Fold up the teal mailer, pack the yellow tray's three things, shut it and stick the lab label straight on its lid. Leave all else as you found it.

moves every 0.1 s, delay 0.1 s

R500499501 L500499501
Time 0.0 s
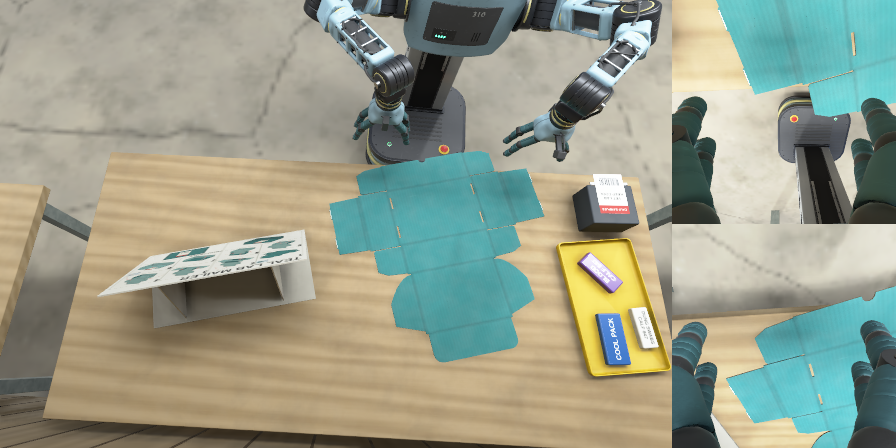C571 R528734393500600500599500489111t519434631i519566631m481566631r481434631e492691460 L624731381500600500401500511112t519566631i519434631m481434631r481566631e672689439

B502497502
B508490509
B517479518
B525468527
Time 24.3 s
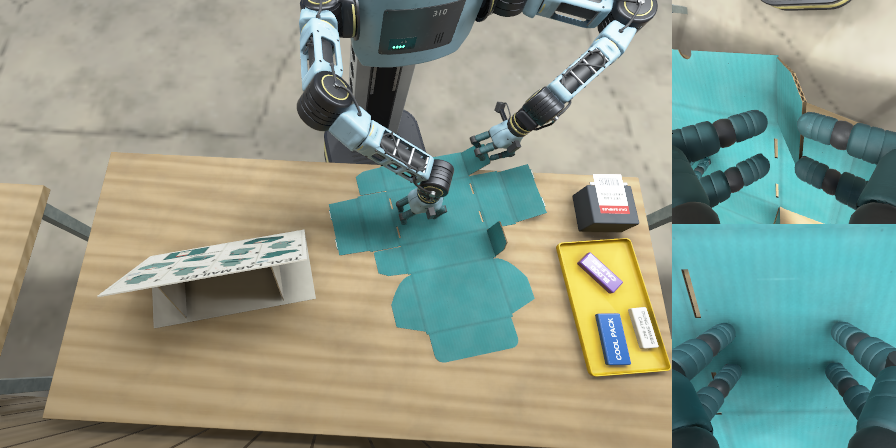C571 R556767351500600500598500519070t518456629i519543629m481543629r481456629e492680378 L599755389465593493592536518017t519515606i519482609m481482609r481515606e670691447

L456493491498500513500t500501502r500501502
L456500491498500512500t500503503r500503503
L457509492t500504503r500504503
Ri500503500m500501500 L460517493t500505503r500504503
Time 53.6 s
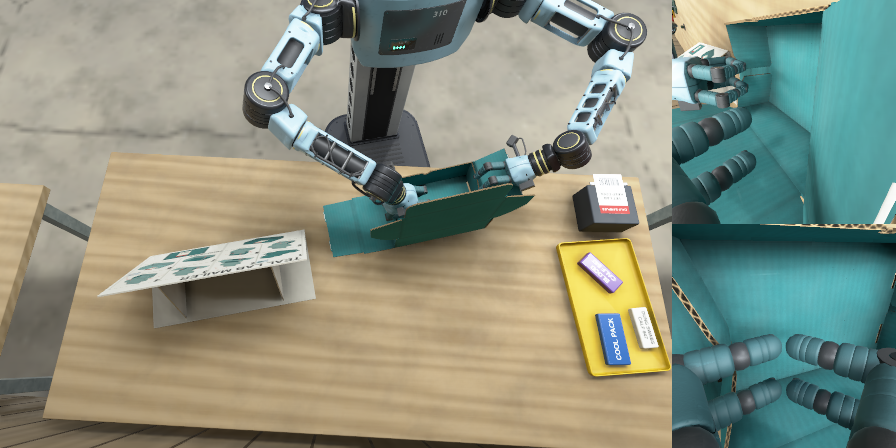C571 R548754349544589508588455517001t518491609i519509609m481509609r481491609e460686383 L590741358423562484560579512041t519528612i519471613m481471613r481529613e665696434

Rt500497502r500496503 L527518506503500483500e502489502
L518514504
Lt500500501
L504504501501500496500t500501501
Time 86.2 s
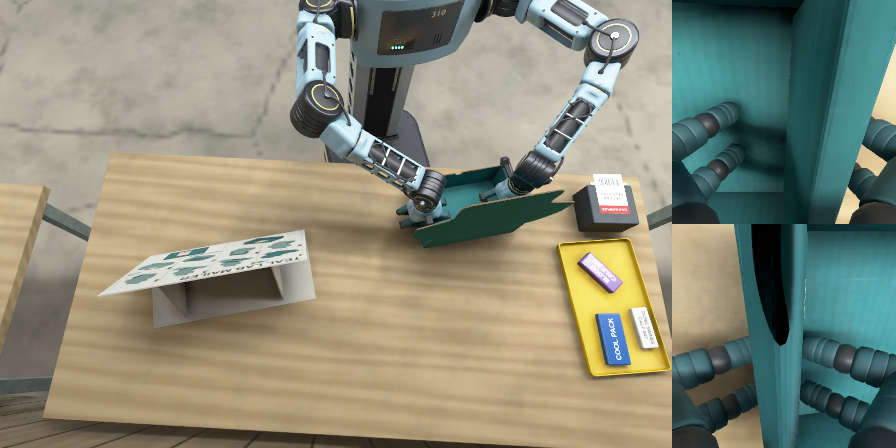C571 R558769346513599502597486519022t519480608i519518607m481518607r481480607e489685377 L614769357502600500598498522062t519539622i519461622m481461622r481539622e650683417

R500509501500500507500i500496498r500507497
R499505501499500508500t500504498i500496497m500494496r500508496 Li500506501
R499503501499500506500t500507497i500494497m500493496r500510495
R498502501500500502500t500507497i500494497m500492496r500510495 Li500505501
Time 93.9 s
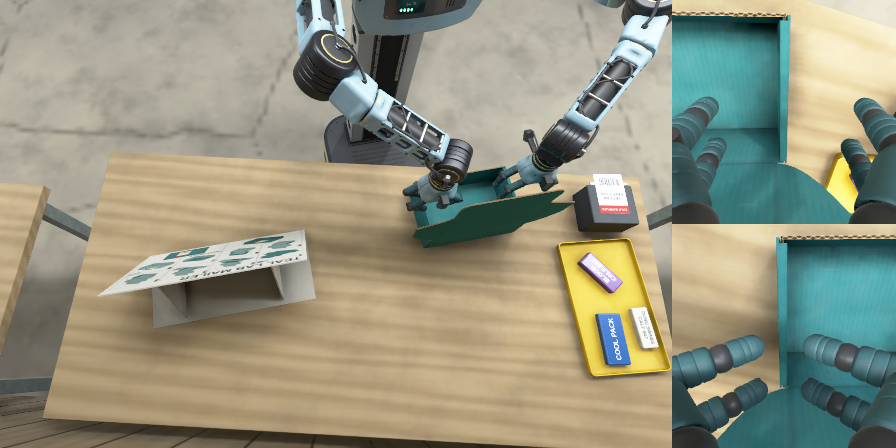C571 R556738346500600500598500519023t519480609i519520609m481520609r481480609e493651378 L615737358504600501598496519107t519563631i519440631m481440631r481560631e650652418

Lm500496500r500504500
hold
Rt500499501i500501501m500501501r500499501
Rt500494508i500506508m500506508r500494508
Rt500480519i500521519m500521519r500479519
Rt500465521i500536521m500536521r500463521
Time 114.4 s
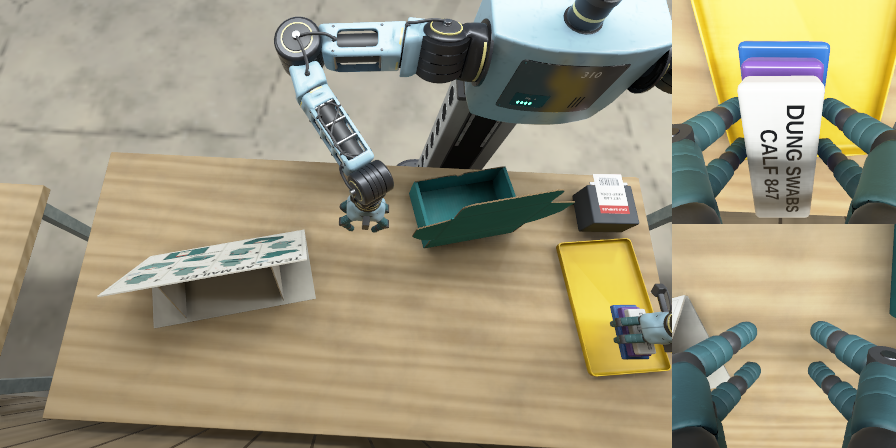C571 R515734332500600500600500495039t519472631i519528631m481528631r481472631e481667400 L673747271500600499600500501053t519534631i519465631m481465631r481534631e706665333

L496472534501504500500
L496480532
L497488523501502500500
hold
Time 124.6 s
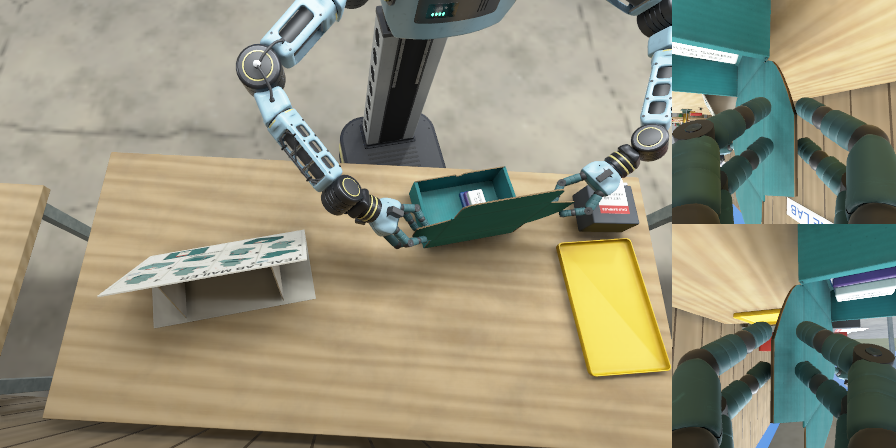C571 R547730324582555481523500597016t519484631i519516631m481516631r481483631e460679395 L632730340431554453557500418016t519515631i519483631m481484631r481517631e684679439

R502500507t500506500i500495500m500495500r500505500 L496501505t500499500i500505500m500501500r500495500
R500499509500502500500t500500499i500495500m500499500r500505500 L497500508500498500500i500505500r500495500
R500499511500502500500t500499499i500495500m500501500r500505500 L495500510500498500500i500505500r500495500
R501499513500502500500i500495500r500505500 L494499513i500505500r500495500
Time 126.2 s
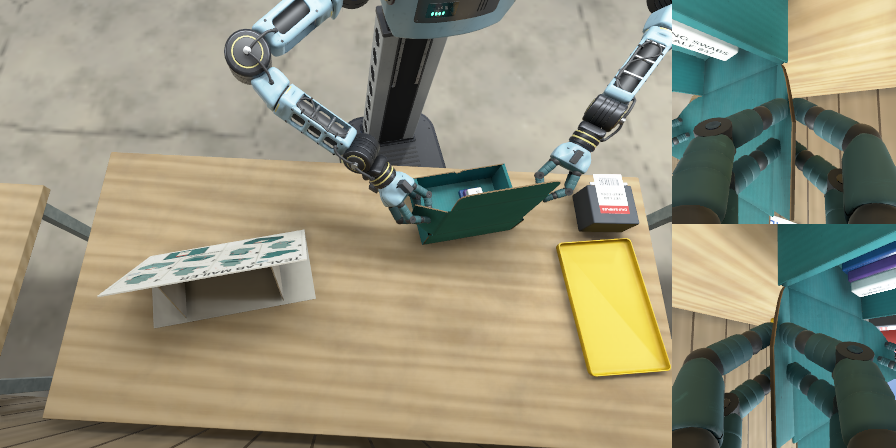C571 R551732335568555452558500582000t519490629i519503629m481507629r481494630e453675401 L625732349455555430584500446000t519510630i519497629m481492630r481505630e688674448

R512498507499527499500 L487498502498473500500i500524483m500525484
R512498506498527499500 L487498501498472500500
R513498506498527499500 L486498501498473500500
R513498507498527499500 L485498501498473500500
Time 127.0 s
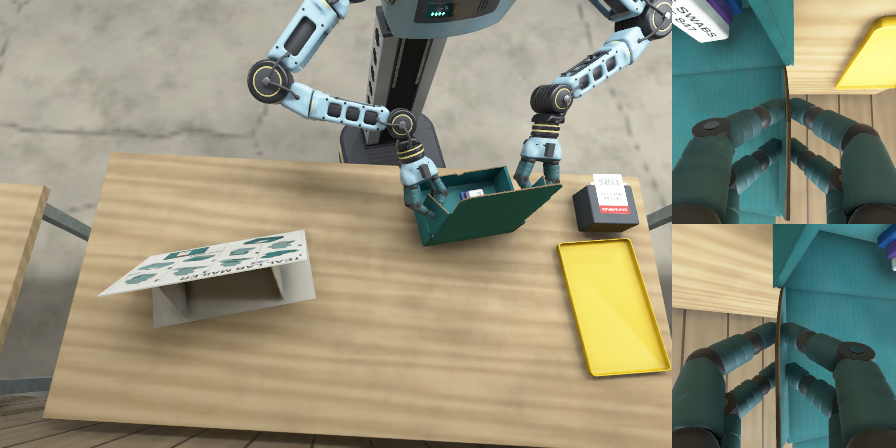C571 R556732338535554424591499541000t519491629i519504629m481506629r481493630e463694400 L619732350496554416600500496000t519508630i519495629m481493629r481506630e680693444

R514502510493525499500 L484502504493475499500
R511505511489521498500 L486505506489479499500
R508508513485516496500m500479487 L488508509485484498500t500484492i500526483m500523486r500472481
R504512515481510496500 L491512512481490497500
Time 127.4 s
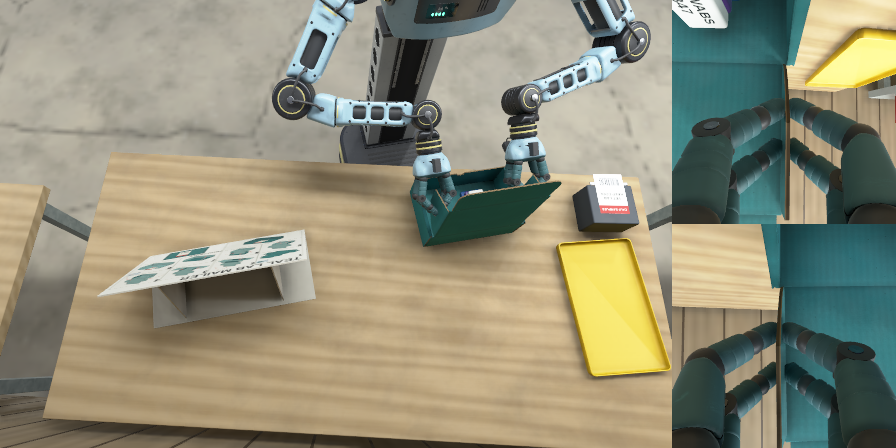C571 R559732340516550415598499519000t519491629i519504629m481506629r481493630e476704398 L616732351516550415598501519000t519508629i519495629m481494629r481507630e671703437

R502515516477506495500 L493515515477494496500
R500518516475503496500 L495517515475497495500
R500519515474501496500e507514513 L495519515474499494500e489515510
R500518513477499497500r500530480 L496517512477500494500
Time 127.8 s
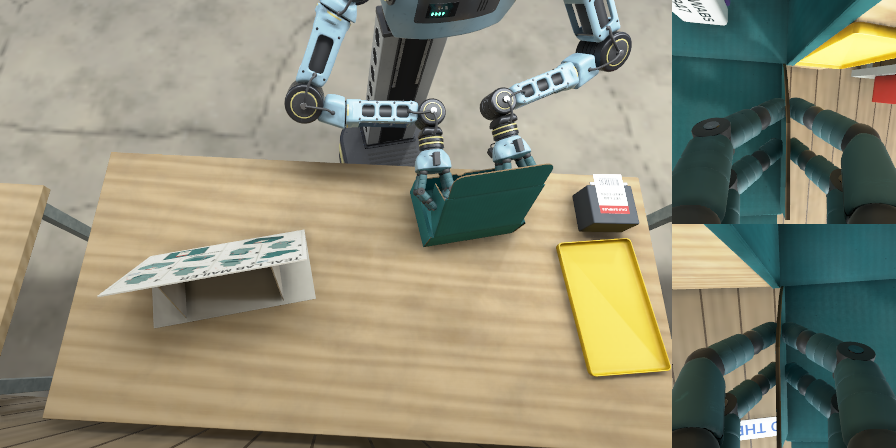C571 R560735344507529405600496506000t519491629i519504629m481506629r481493630e480710401 L613736354528530409595504531000t519508629i519495629m481494630r481507630e665710439

R500515510481499497500 L496514510481501495500
R500511507487499498500r500529481 L497510506
L498505504493501497500
hold
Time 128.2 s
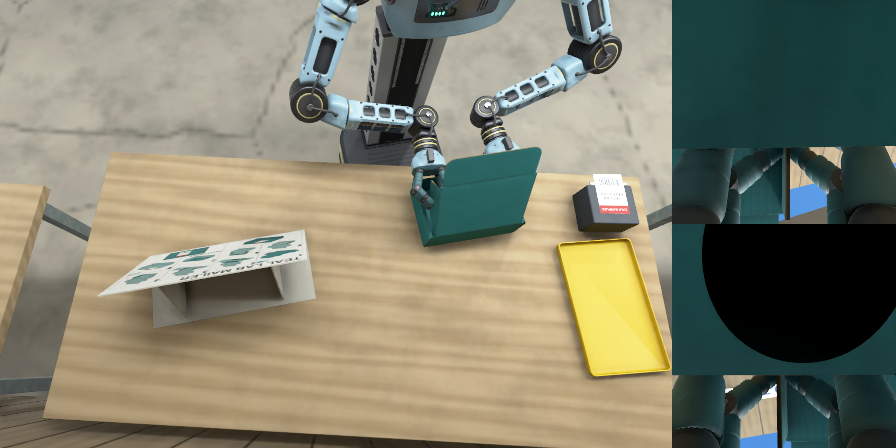C571 R559739347508508401599493508000t519491629i519504629m481506629r481493630e482713404 L613740357529508405595507529000t519508629i519495629m481494629r481507630e663713441

Li500526482m500521487r500470480
hold
L499500501500500499500
hold
hold
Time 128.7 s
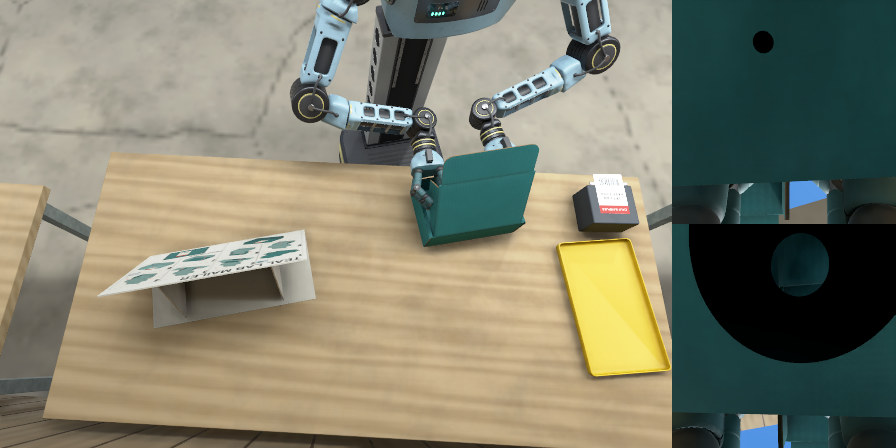C571 R559740347509505401599492508000t519491629i519504629m481506629r481493630e482714405 L613740358528505404595507529000t519508629i519495629m481494629r481507630e662713441

Rt499514493i500477485m500481489r500527483
Rt500506497i500489494m500491496r500513494
Rt500499500i500501500m500501500r500499500
Rt500497500i500502500m500502500r500497500
Rt500497500i500503500m500503500r500497500
Rm500503500 Li501527481r500468477
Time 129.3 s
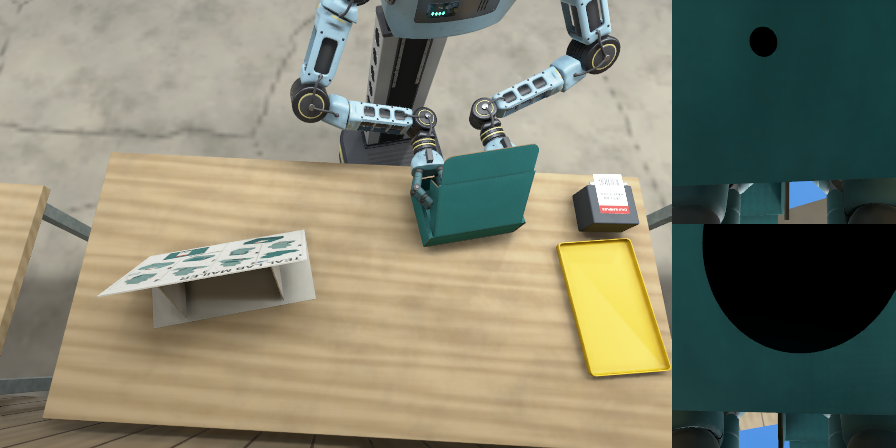C571 R560740347509505401599493509001t519489629i519506630m481507630r481490631e482714405 L613740358528505404596507529000t519508629i519495629m481494630r481507630e662713442

R499500501t500499500i500502500r500500499 Lt499485493
R499499503500500501500t500485501i500518501m500517501r500485500 Li501526482r501469478
R499498507t500469501i500531502m500529502r500468499 Lm501522486r501470479
R498497513t500454497i500539501m500537501r500454496 Li501527481m501522486r501469478
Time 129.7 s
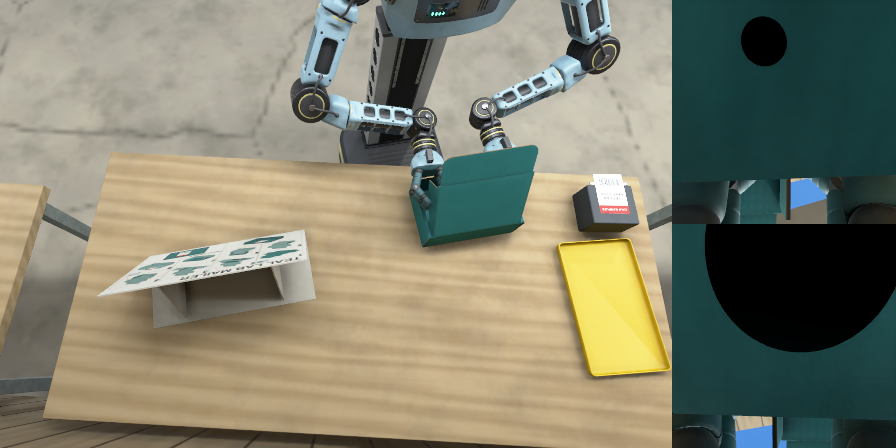C571 R560740347509505401599493508011t519483630i519511630m481512630r481484631e482714405 L612740358528505404596507528000t519509630i519496629m481494630r481507630e662713441

R497495519501500501500t500468497r500471498
R494490529504498502500t500491499m500517499r500488499
R491485539508496503500t500505502r500501501
R493482540512493507500t500507503e477490504
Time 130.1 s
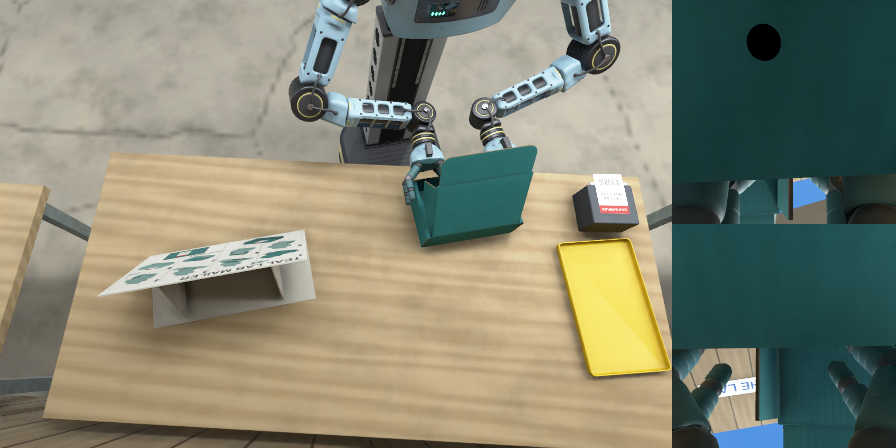C571 R559739352509507401599494509088t519443629i519547631m481547631r481447630e480714406 L612740358528506404596507529000t518509630i519496629m481493630r481506630e662713441

R498480535514490511500t500504501
R514479526517483522500i500501500
R533479520520473535500
R549478517522462547500e519478461
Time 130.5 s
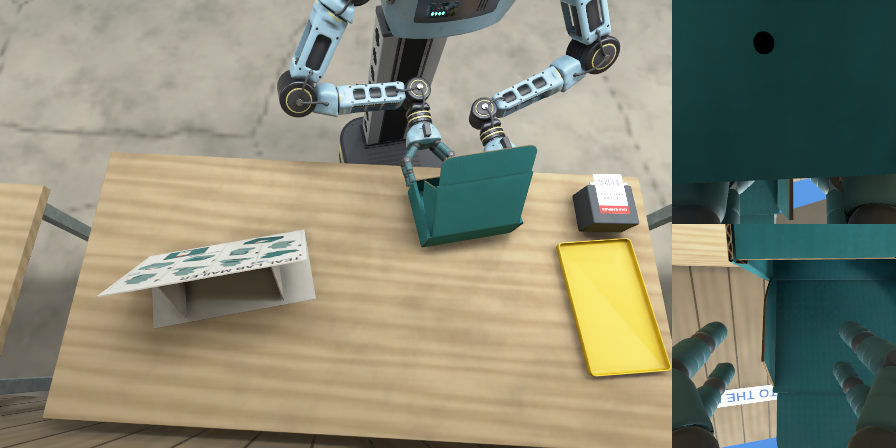C571 R558734363517522404598503518083t519450631i519549631m481550631r481450631e474711406 L612740358528506404596506529000t518509630i519496629m481493630r481506630e662713441

R558476516522454553500e534472449
R551469516520451551500e534464448
R537460517518450543500
R521446518515450533500
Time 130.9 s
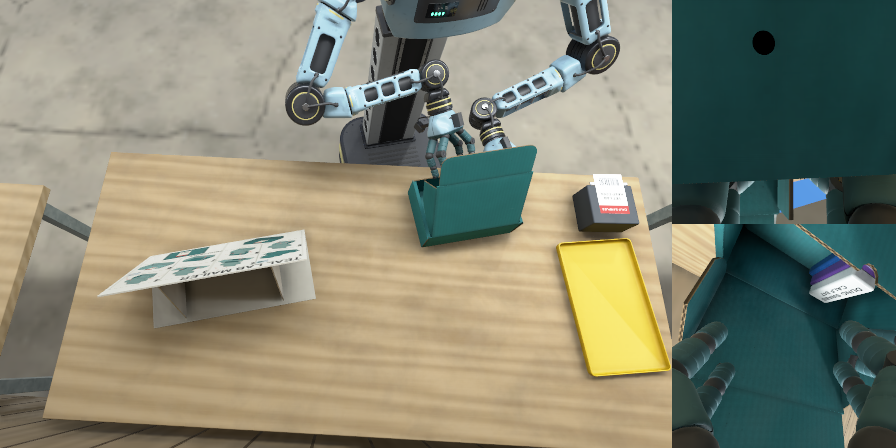C571 R574728368532555423571539558083t519450631i519550631m481550631r481450631e482704394 L612740358528506404596506529000t518509630i519496629m481493630r481506630e662713441

R510433519513449523500 Lr500469477
R504427518513453517500
R503428515514461514500
R507438499518473518500 Lr500470478
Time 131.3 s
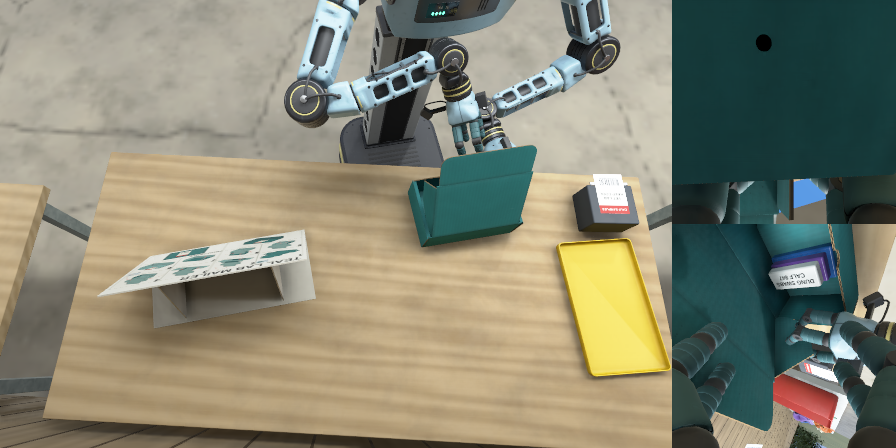C571 R579712374544577453519543588083t519450631i519550631m481550631r481450631e483688384 L612740358528505404596506529000t518509630i519496629m481493630r481506630e662713441

R514450478522485525500
R520462457524493532500
R524471442524498535500e580437482 Lr500469477
R524480439521500532500e579432493
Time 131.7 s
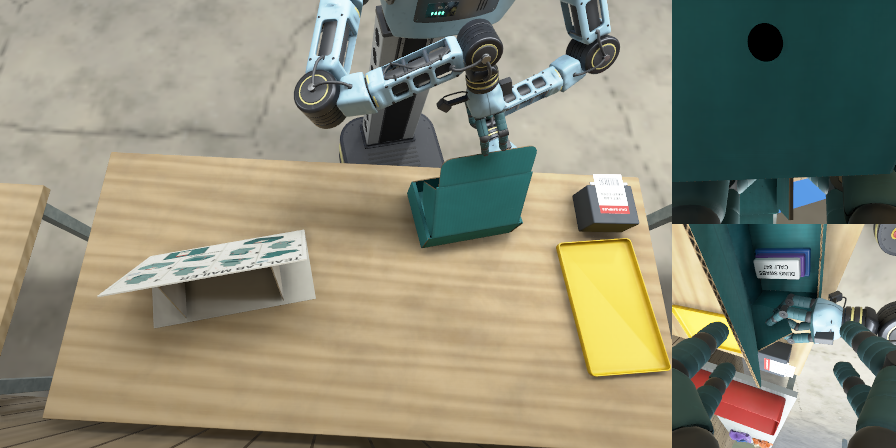C571 R581697372536590477491528596082t519451631i519550631m481550631r481450631e495674376 L612740358528505404596506529000t518509630i519496629m481493630r481506630e662713441

R522489442515501524500e567440502
R519501449508501515500e556463507
R516517458503500507500e542486507
R513526468500499503500e530501506
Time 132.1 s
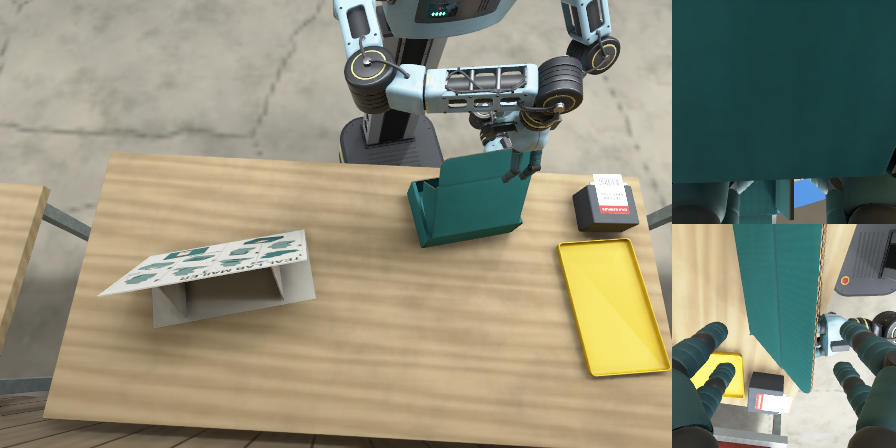C571 R589692353502600500484500599083t519450631i519550631m481550631r481450631e517656375 L613740358528506404596506529000t518509630i519496629m481492630r481506630e662713441

R508524480
R504516489498499500500
hold
hold
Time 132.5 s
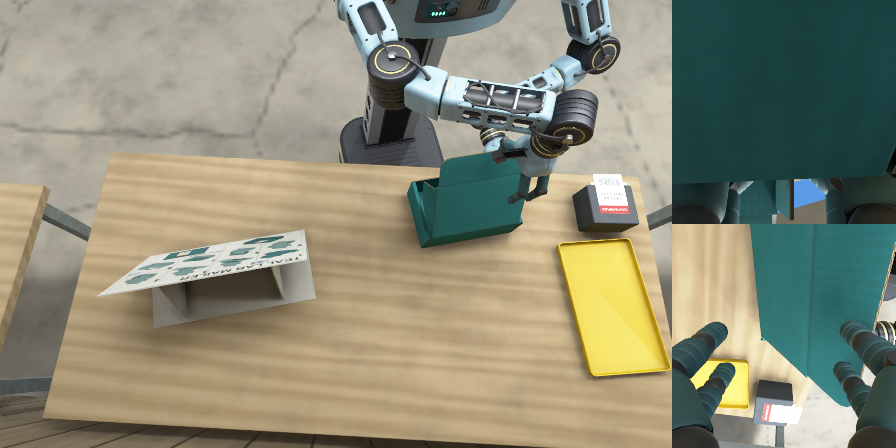C571 R593698345500600501483499598083t519450631i519550631m481550631r481450631e524656376 L613740358528505404596506529000t518509630i519496629m481493630r481506630e662713442

hold
hold
R493506511
R488512521500499499500 Lt500481490i500530477m500529481r500465472
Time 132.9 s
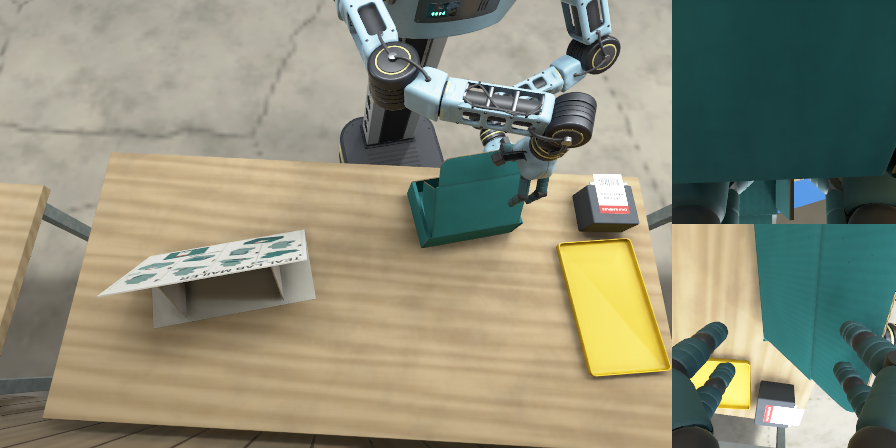C571 R593699344500600500482500598083t519450631i519550631m481550631r481450631e524657376 L613740358528505404596506529000t518509630i519496629m481493630r481506630e662713442

R487521527502499500500 Lt500480490i500531476m500530480r500465471
R489528527505499500500 Lt500480489i500531475m500530479r500465470
R493536522508499502500 Lt500485493i500525483m500523486r500470478
R496542516511500502500 Lt500487494i500523485m500520489r500474482
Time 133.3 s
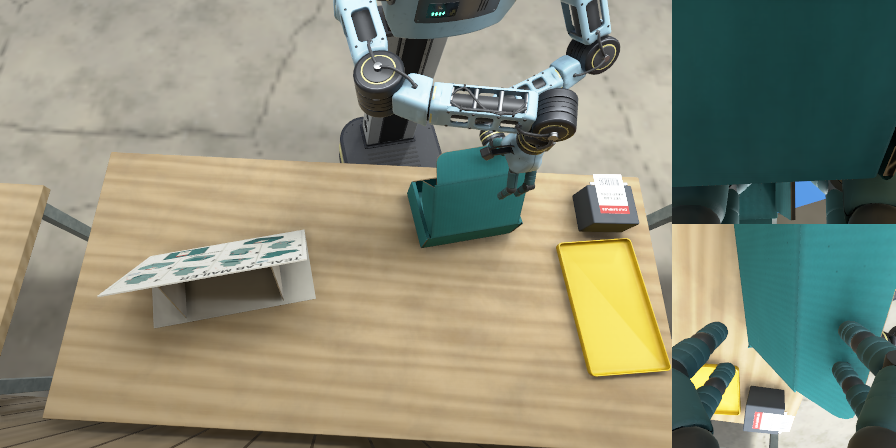C571 R590705351500600502482498598082t519450631i519549631m481549631r481450631e518660375 L612741358528505404596506528000t519509630i519496629m481493630r481505629e662713442

R498545508513500503500i500502500m500502500 Lt500485493i500526482m500524486r500470478
R499545501514500503500 Lt500486493i500525483m500523487r500471479
R500543496515500503500 Lt500483491i500528480m500526484r500469476
R501540493515500503500 Lt500481490i500530477m500529481r500466473
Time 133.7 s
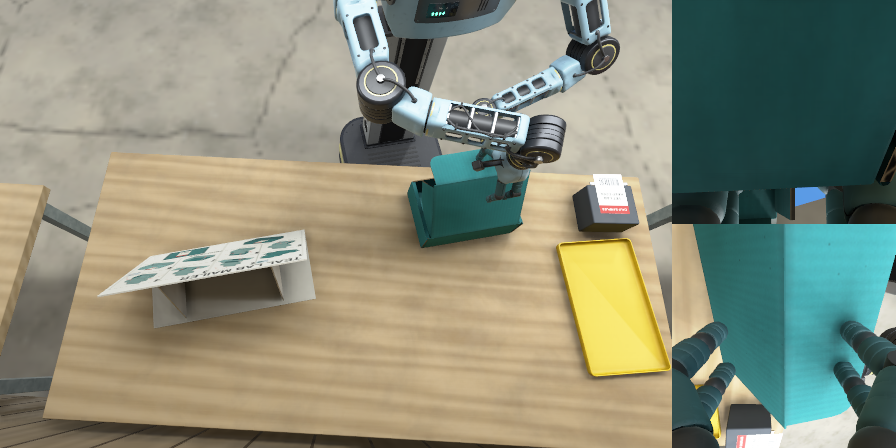C571 R589718354497599517482483597084t519450631i519550631m481550631r481450631e520667375 L612741358528505404596506529000t519509630i519496629m481492630r481505630e662713442

R501534492513500502500 Lt500480489i500532475m500530480r500465471
R501526493510500502500m500500501 Lt500482491i500529478m500527483r500467474
R500517495506500501500m500498501 Lt500487494i500523485m500521489r500473481
Ri500497501
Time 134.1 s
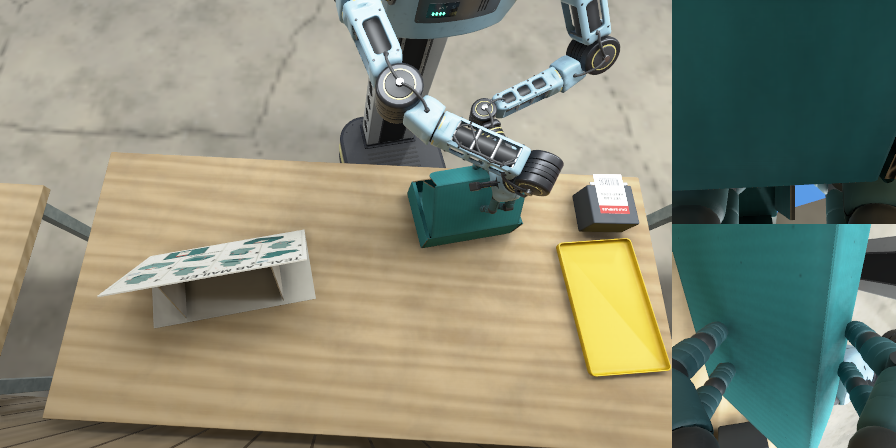C571 R590727352494595531482468593087t519450631i519553631m481553631r481450631e529672378 L613741357528505404596506529000t519509630i519496629m481492630r481505630e662713441

Ri500496501m500496501
Ri500495501m500495501 Lt500489495i500519488m500518491r500477485
Ri500495501 Lt500496499i500507497m500506498r500492496
Ri500495501m500495501 Lt500501500i500499500m500499500r500501500
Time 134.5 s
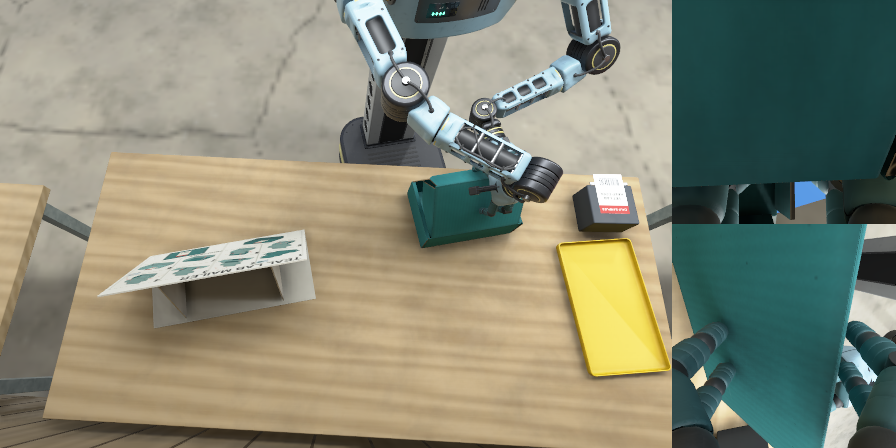C571 R590728351494594533483467593086t519450631i519553631m481553631r481450631e532673379 L613741358528505404596506529000t519509630i519496629m481492630r481505630e662713442

Ri500495501m500495501 Lt500503500i500497500m500497500r500503500
Ri500495501m500495501 Lt500505500i500495500m500495500r500504500
Ri500495500m500495500 Lt500506500i500490501m500493500r500508500
Ri500495500m500495500 Lt500504500
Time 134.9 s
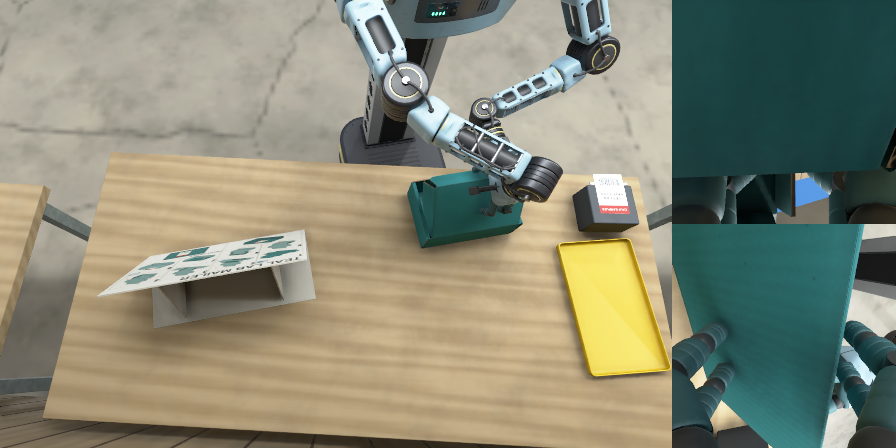C571 R590729351494594533483467593085t519450631i519551631m481551631r481450631e532673379 L613740358529505404596506529006t519514631i519492629m481488630r481509630e662713441

Lm500497501r500506501
Rr500500501 L499500502t500503501i500495501m500496501r500505501
Rt500500501 L497500512r500504501
L497500525t500502500i500497500
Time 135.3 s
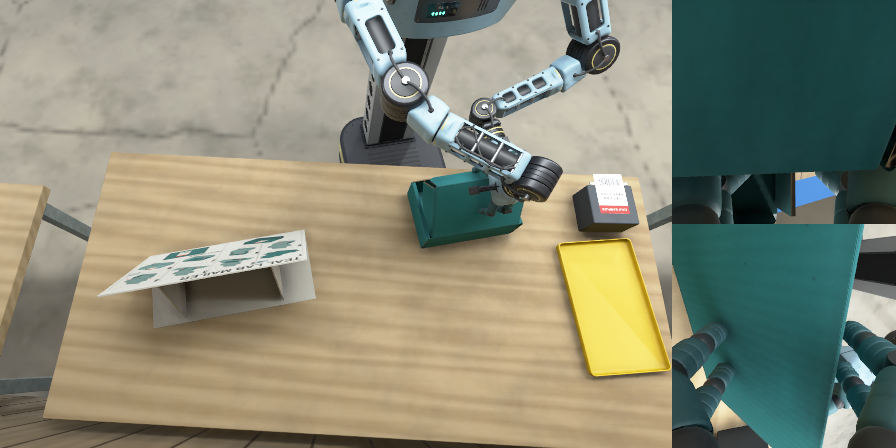C571 R590729351494594532483467593084t519450631i519550631m481550631r481449631e532673379 L612740358529505404596506529018t519518631i519483631m481483631r481517631e662713441

R499503500 L500499540i500498500r500502500
R499506499i500496501r500501500 L506498549
R499509500498500500500i500495501m500496500 L516496550
R499511500497500499500t500505500i500490501m500491501r500508501 L525495545e527484525
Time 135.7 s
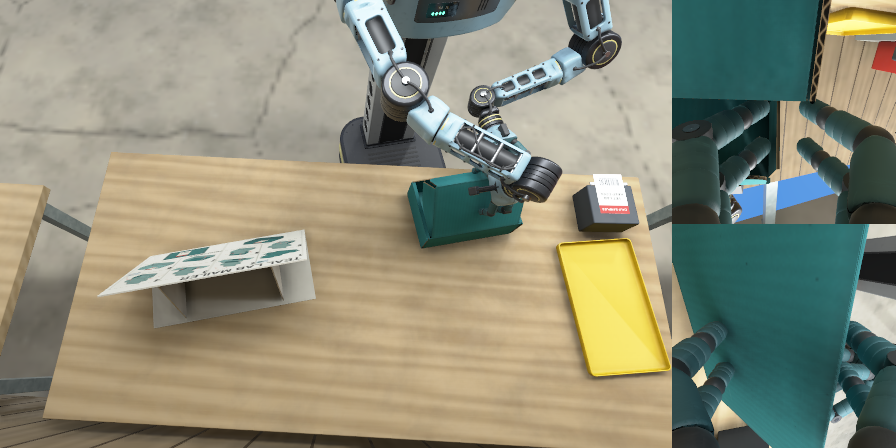C571 R590729351494594532483467593084t519449632i519550631m481549631r481449631e532673379 L613740369528506404596506529022t519519631i519481631m481481631r481519631e664713446

R498514502494500499500m500490501r500508501 L532493536e529479522
R498516504491500498500e482505493 L534493527500499499500t500495500i500505500r500495500
R497519508486500498500m500494500 L530493515504501497500
R496520511481500497500 L525493504509502494500r500495500
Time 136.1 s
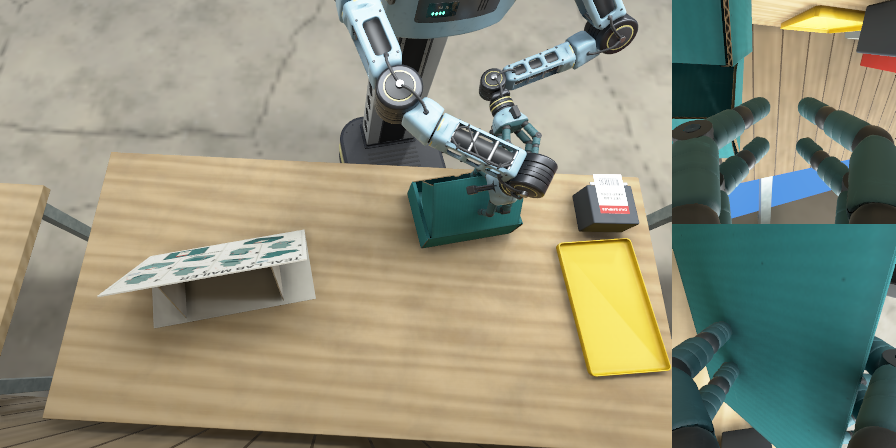C571 R590732351495597525482475595075t519453631i519545632m481545632r481454632e529674378 L622738380528506404596506529018t519517631i519483631m481480632r481517631e673708454

R495522514478500496500t500499500i500497500m500498500r500501500 L521494494518505488500t500496500i500505500r500495500
R495522514477500496500t500498500i500499500m500501500r500498500 L518494487526508483500t500494498i500509497m500511497r500491497
R496523513477500495500t500497500i500501500m500502500r500497500 L515494483533512479500t500497500i500503500m500506500r500497500
R496523511478500496500i500502500m500502500r500497500 L513493481537515477500m500505500
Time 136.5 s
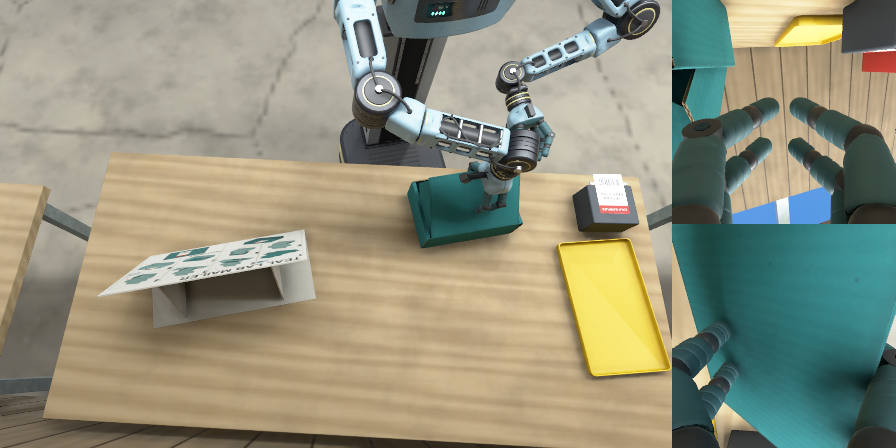C571 R589738355499600502482498598077t519452631i519545632m481545632r481453631e518676376 L629737379525521405597489523004t519511630i519490630m481485630r481510630e680699457

R497520509481500496500t500498500m500501500r500498500 L511493482538518477500i500500501m500501500r500499500
R497516507485500497500 L509494484536520478500t500491496i500514494m500514494r500485494
R498510504493500498500t500501500r500501500 L507495488533523481500t500501500i500499500m500502500r500501500
R498505502501500500500t500501500i500499500m500499500r500501500 L506496490531525483500t500502501
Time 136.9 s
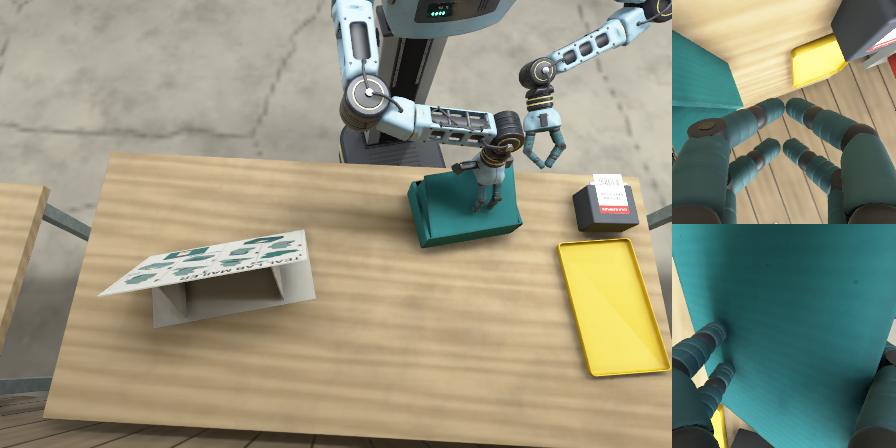C571 R589743357503598482482519597083t519450631i519549631m481549631r481450631e512677376 L633736373517551416592462496000t519507629i519494629m481492629r481505629e686687456

R498501500507500501500t500498500i500502500m500502500r500499500 L505497492530529484500
R499498501511500502500t500496500i500504500m500504500r500496500 L505497492531532485500
R498497502512500502500t500491500i500509500m500510500r500492500 L505498492531535486500i500499501
R498496503513500503500t500491500i500509500m500509500r500491501 L504497492532537487500
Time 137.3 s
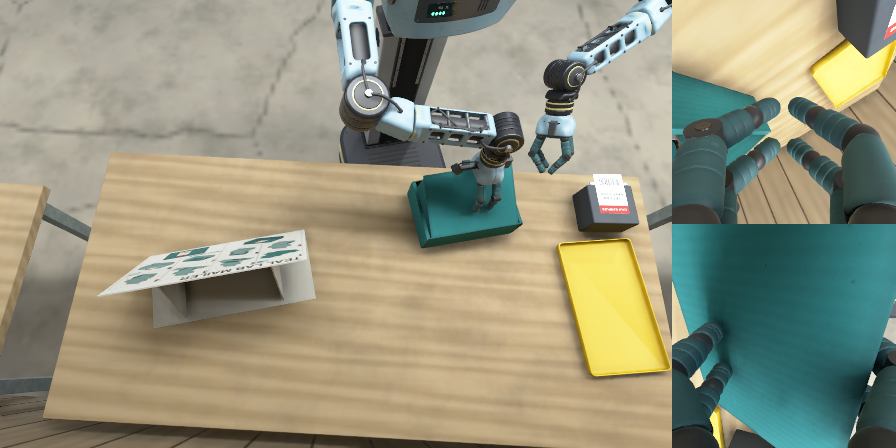C571 R589744358503599485482515597089t519447631i519552631m481552631r481448631e512678376 L634736371507571430580454462005t519511631i519489630m481489631r481510630e689679455

R498496503513500502500t500493500i500507500m500507500r500493501 L503497493531538488500
R498496504512500502500m500504500r500496500 L501496494529537489500
R498497505510500502500t499500500i500500501m500500501r500499500 L500496495526534490500
R498498506508500502500t500511502i500484503m500484503r500516503 L499497496523530492500e491495467
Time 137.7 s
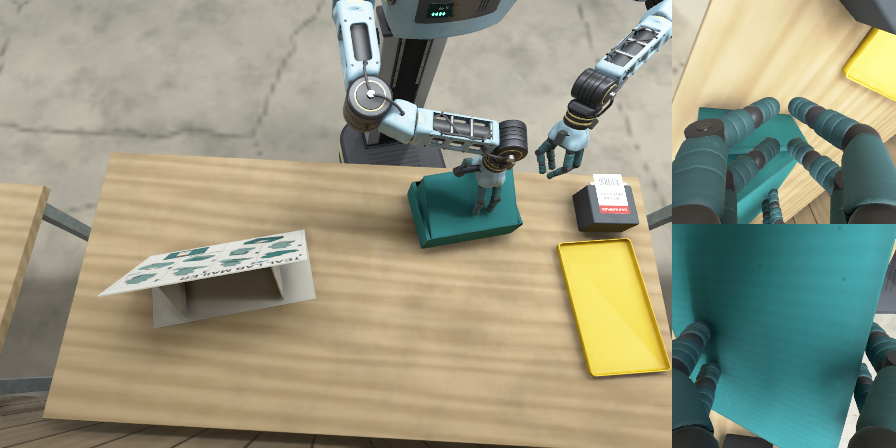C571 R588742359501600499482501598109t519437631i519562631m481562631r481437631e513678376 L636736369496591460548466419006t519511631i519489631m481489631r481511631e688675449

R498501506t500523504i500467503m500466503r500535504 L499498498518523494500e491497472
R498504506t500534502i500452497m500452497r500550499 L499498499513517496500
R498508507t500527502i500463497m500462497r500543499
R497513508t500519502i500482499m500481499r500532501
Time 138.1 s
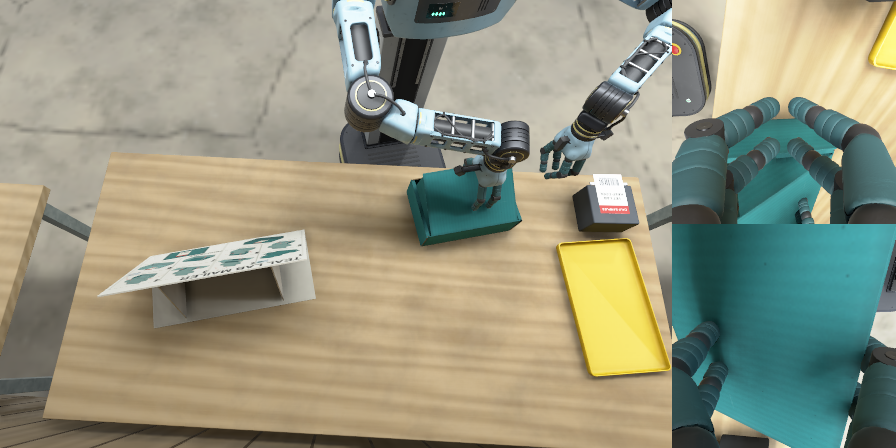C571 R588741360500600501482499598075t519445632i519537634m481537634r481445632e514678376 L636736368494598479525481405006t519511631i519489631m481489631r481511631e686674440

R497517507505500501500t500510502i500502501m500501501r500520502 L500500499501502499500
R497519508t500506502i500510501m500510501r500513502
R497520507t500504501i500513500m500512500r500509502
R497521506t500502501i500511499m500511499r500506502
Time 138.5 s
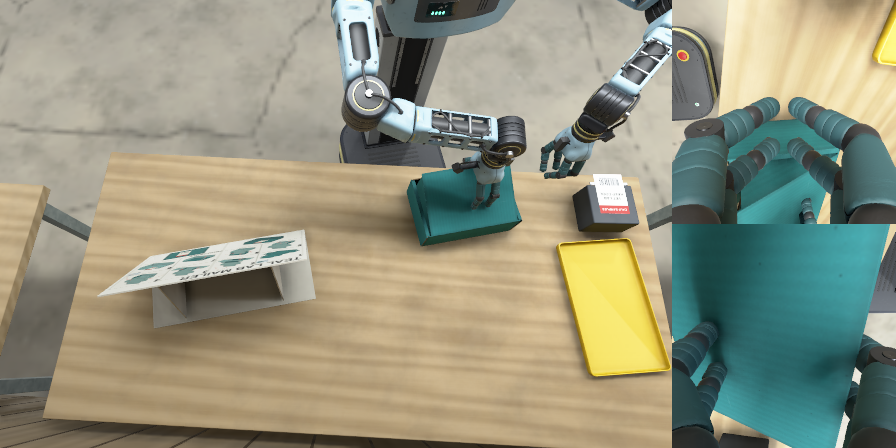C571 R588743361501600498482502598083t519442631i519542634m481542634r481442631e513678376 L636736368494598481522483404006t519511631i519489631m481489631r481511631e685674439

R498518504t500502501i500508499m500508499r500505502
Rt500501501i500505499m500505499r500504501
Ri500503500r500503501
Rt500504501i500497500m500497500r500507501
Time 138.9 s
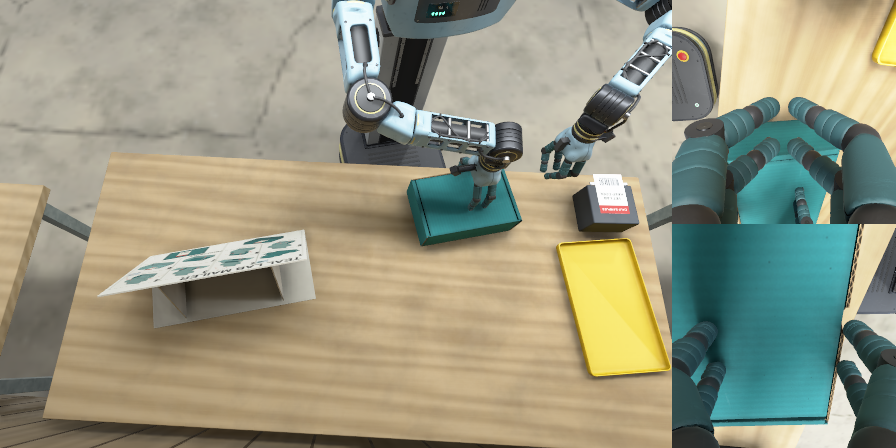C571 R588747363500600502482498598095t519442632i519553633m481554633r481442632e514680377 L636736368494598481522483404006t519511631i519489631m481489631r481511631e685674439

Rt500506501i500494501m500493501r500510502
Rt500508501i500490501m500490501r500513502
Ri500494501m500494501r500511502
Rt500504501i500500499m500501500r500507501
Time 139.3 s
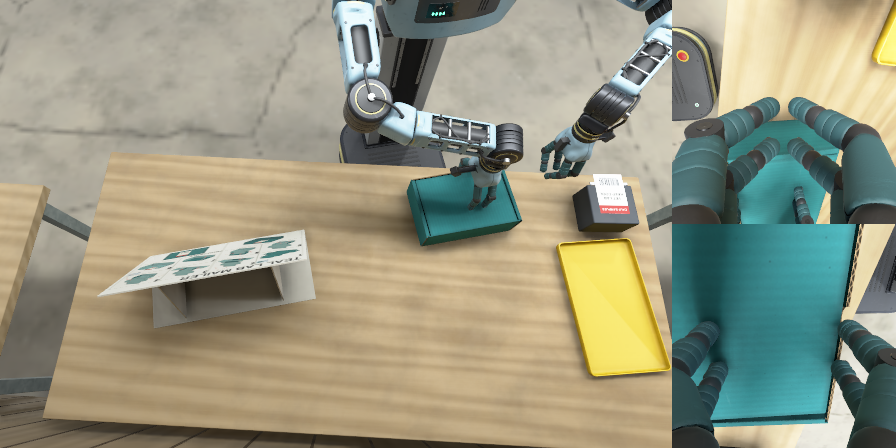C571 R588747362500600503482497598087t519444632i519548634m481547633r481444632e514681377 L636736368494598481522482404006t519511631i519489631m481489631r481511631e686674439

R498501502t500502500i500504499m500504499r500505501 Lt500506500i500494500m500494500r500506500
R498488502t500499500i500507499m500507499r500502501 L500499503498501500500t500509500i500491500m500491500r500509500
R498475501t500496500i500511499m500511499r500496500e501486496 L502500504497502500500
R498473500t500493499i500512498m500513498r500492499e500486496 L502500504496502500500e502508510
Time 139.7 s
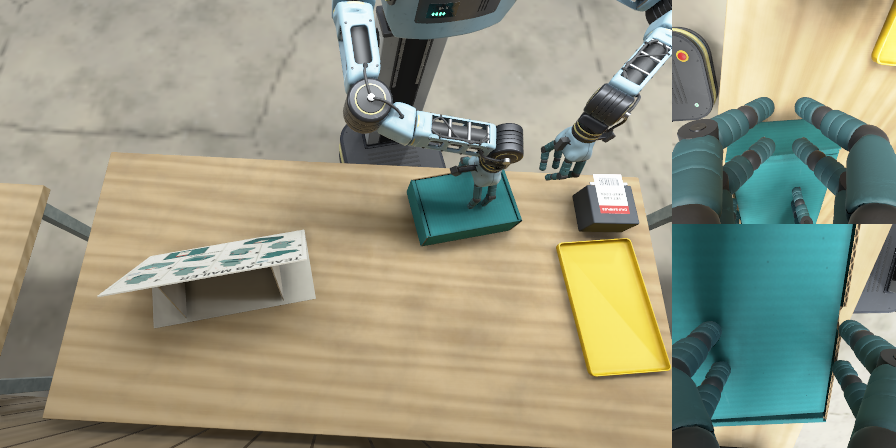C571 R588746363500600504482496598090t519444632i519551633m481551633r481446632e514680377 L636736368494598480521482404018t519517631i519483631m481483631r481517631e686674439

Rt500494499i500510498 Le499518509
Ri500506499r500495499 L500499502499501500500e496528508
R499497501 Le493534507
Le490536505
